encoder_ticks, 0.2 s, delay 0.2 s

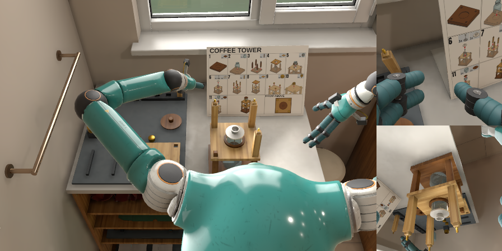R joints 61 87 -21 131 -61 76 79, 328 -171 1134, 14 53 -84, -97 24 -1, 126, tips 0 -75 146, 12 74 147, -12 74 147. L joints 92 74 -89 104 -121 37 -36, 619 234 1020, 72 -22 -66, -29 -96 0, 32, tips 0 25 145, 12 -24 146, -12 -24 147. Torso joints 484. Base. Camera -471 95 1971, 67 10 -74, 11 -99 -4
2747,3033,1807,3537,1356,2913,2944,126,0,-75,146,12,74,147,-12,74,147,3096,2894,1036,3234,667,2471,1644,32,0,25,145,12,-24,146,-12,-24,147,484,0,0,2048

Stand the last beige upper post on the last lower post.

2745,3033,1807,3536,1356,2913,2943,126,0,-75,146,12,74,147,-12,74,147,3025,2802,1040,3052,554,2481,1779,32,0,25,146,12,-24,146,-12,-24,147,484,0,0,2048
